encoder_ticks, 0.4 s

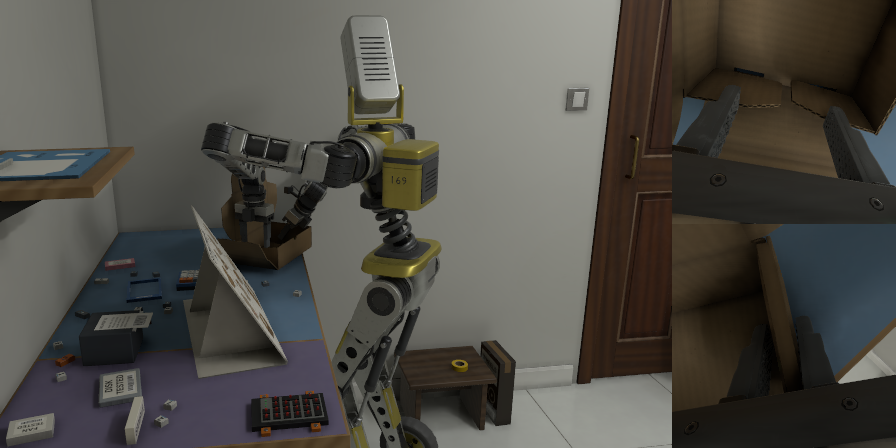R joints 83 37 -120 122 26 -71 105, 429 -133 35, 61 0 -79, 3 -100 3, 21. L joints 104 24 -123 107 95 -60 -9, 395 86 80, 1 0 -100, -100 -5 -1, 69. Torso joints 416. Base. Camera -651 1593 685, 43 -85 -29, -89 -45 -1
2996,2472,677,3432,2342,1241,3240,21,3234,2320,643,3264,3132,1366,1943,69,416,0,0,2048

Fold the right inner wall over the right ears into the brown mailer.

2970,2450,666,3387,2342,1239,3242,14,3223,2318,640,3254,3136,1368,1933,70,414,0,0,2048
